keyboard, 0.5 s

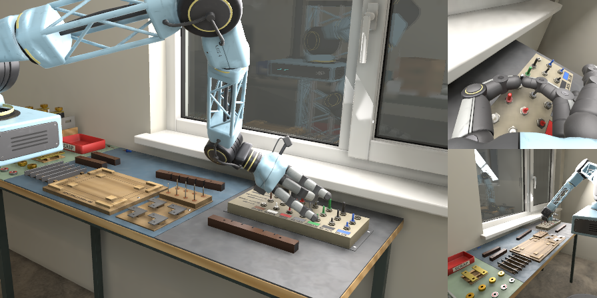R 252 448 1134, 88 45 -14, -8 -15 -99, 0, tips 0 -14 158, 30 117 163, 0 8 160, -30 117 162. Camera 509, 1 27 96, 100 -2 0

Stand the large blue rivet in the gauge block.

> r5 w1 z11 thumb 0 -6 1 index 0 4 -2 middle 0 9 0 ring 0 5 -3
